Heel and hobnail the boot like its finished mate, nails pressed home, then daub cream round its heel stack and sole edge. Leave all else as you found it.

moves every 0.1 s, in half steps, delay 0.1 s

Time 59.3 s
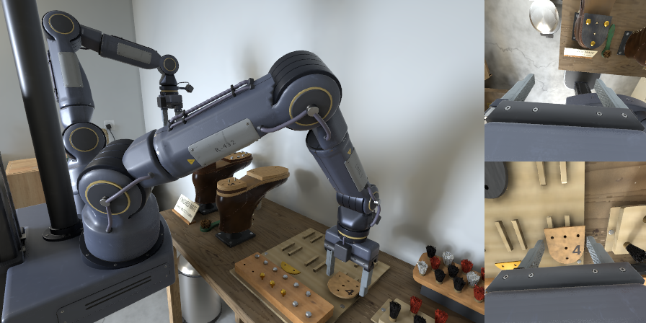C515 R561615387500600500562500422077e519500352 L430535499500600500563500422110e363457464

hold
R497498501500500500460
R497498501500500500460
R497498501500500500460
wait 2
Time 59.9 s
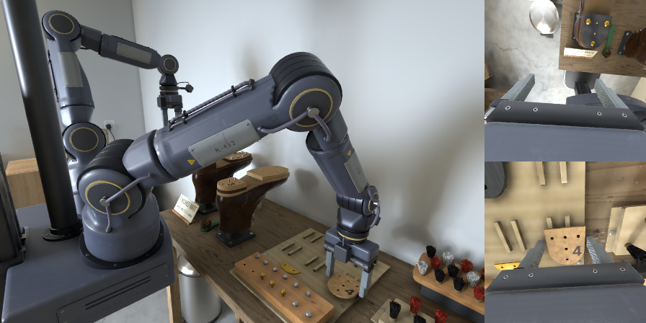C515 R561615387500600500562500422073e519500353 L430535499500600500563500422110e363457464

R498498499500500500460
R498496499500500500490
R498484499501500498490
R497470501501500498490
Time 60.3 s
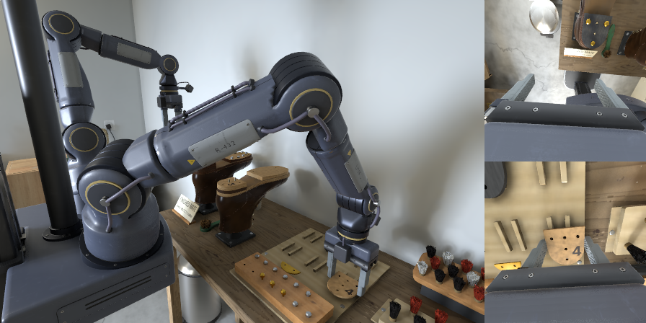C515 R561615387500600500562500422068e518499352 L430536499500600500563500422110e363457464

R492448505
R486430512
R466422526
R448426541e464448506
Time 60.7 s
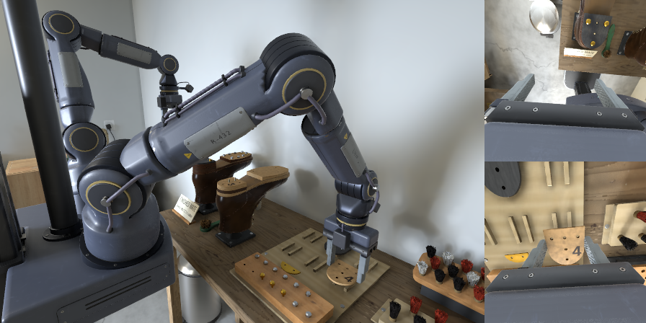C515 R558603389501600501562500422068e512489352 L430535499500600500563500422110e363457464

R437432551e463450511
R432440555499500502500e466456514
R430444554
R430444554
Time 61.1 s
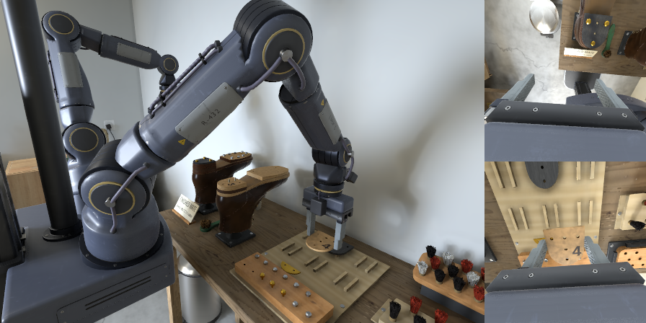C515 R546590399500600500562500422068e506481354 L430535499500600500563500422110e363457464

R429444556
R429444556
R429442556
R431442557
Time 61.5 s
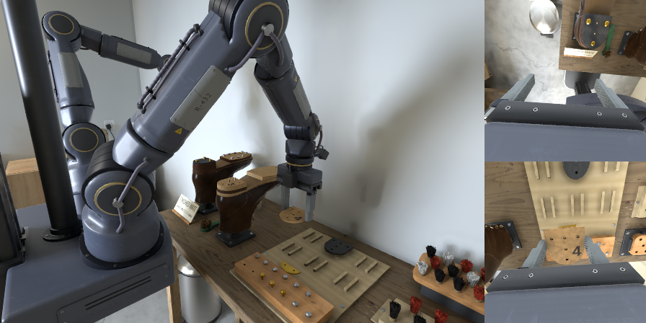C515 R529576413500600500562500422068e496471358 L430536499500600500563500422110e363457464

R429444556
R429444556
R430444554
R429442556
